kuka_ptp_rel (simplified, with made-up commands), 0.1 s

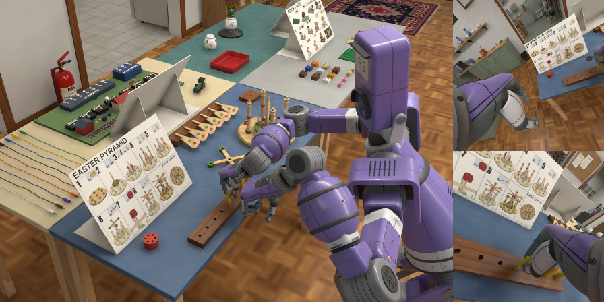R joints 109 14 -85 95 38 -104 104, 566 -4 74, 3 -3 -100, 87 -49 4, 3, tips 15 32 124, 17 56 125, 7 43 71, -10 41 63. L joints 19 89 60 125 94 -99 36, 383 359 342, 0 0 -100, -100 -4 0, 24, tips 15 -19 124, 15 -75 126, 6 -43 74, -10 -40 66. Torso joints 331. Base. Camera 195 1227 1167, 24 -78 -58, -96 -29 0

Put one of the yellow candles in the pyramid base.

R: PTP_REL {A1 2.68, A2 0.85, A3 0.51, A4 1.66, A5 2.80, A6 -1.37, A7 0.04}
R: GRIP(0.0)
R: SET_middle({middle_x 0.0, middle_y 0.0, middle_z -0.9})
R: SET_ring({ring_x 0.0, ring_y 0.0, ring_z -0.9})
L: PTP_REL {A1 -0.01, A2 -0.01, A3 -0.02, A4 0.05, A5 -0.01, A6 0.01, A7 0.04}
L: GRIP(24.2)
